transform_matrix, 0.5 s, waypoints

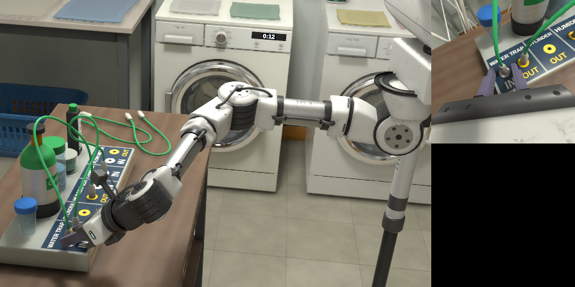R 955 110 910, 67 -43 -60, -54 -84 1, 34. Base. Camera 894 1297 1735, -17 -87 -46, -99 16 5
matrix: 0.514 -0.539 0.667 0.955 -0.318 -0.842 -0.435 0.110 0.797 0.011 -0.604 0.910; gripper: 0.034
base: 0.000 0.000 0.000

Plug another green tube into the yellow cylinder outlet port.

matrix: 0.560 -0.486 0.671 0.925 -0.297 -0.874 -0.385 0.115 0.774 0.017 -0.633 0.925
